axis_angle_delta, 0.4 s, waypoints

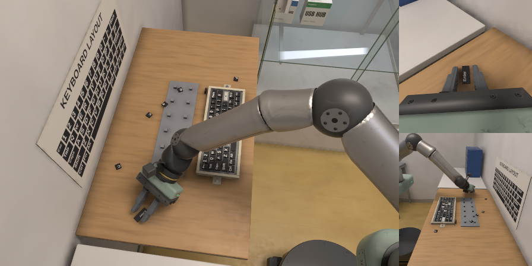R 699 -75 867, 46 67 -58, 83 -56 0, 27. Base. Camera 514 108 1652, 7 -49 -87, -99 -13 -1

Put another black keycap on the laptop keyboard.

position: 0.0 0.0 0.0; gripper: 0.0
base: 0.0 0.0 0.0
